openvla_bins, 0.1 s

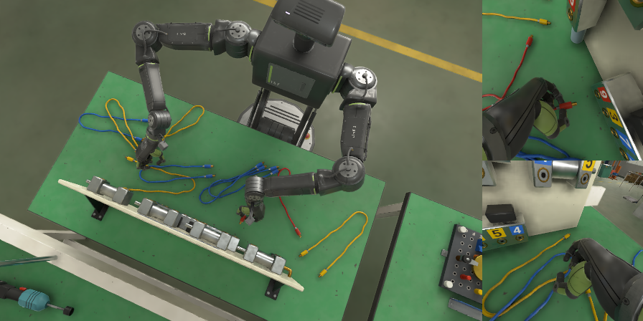R -342 25 1229, 18 60 78, -92 39 -9, 14, tips 17 27 106, 17 68 107, 6 43 74, -10 41 66, -21 39 59. L 6 216 1195, -61 34 72, -78 -44 -45, 1, tips 16 -34 106, 19 -56 108, 7 -45 62, -10 -43 56, -22 -42 51. Base. Camera 2110, 0 -24 -97

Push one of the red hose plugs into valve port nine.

128 128 128 128 128 128 37 128 128 128 128 128 128 128 128 128 128 128 128 128 128 128 127 129 129 128 128 128 2 128 128 128 128 128 128 128 128 128 128 128 128 128 128 128 128 128 128
